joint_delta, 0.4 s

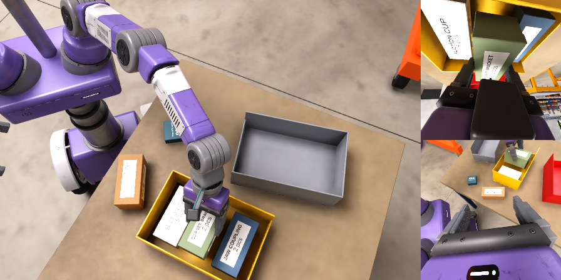R joints -10 11 -5 101 33 61 86, 445 -46 336, 13 75 -65, 99 -13 5, 94. L joints 16 58 6 38 -6 60 117, 690 313 138, 39 -21 -90, 70 70 14, 69. Torso joints 203. Camera 857 296 946, -42 12 -90, 32 95 -3

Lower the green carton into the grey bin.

R500499500501500500500500 L502474493491501527509491
